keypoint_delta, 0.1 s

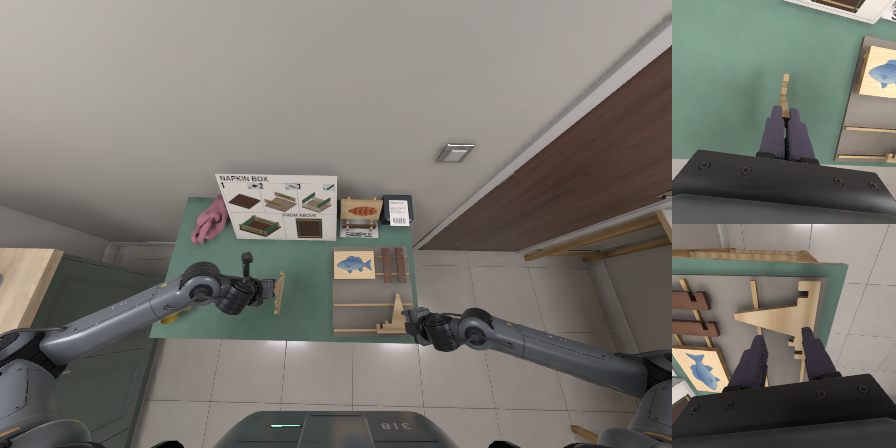R 242 849 -19, -12 99 11, 19 13 -97, 43. L -213 770 94, 11 96 24, 99 -10 -5, 8. Base. Head 0 69. Camera 1801, 0 93 36, 100 0 0

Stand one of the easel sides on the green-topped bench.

R512512492525509487511499484 L483517493470501512486496510 B500500500
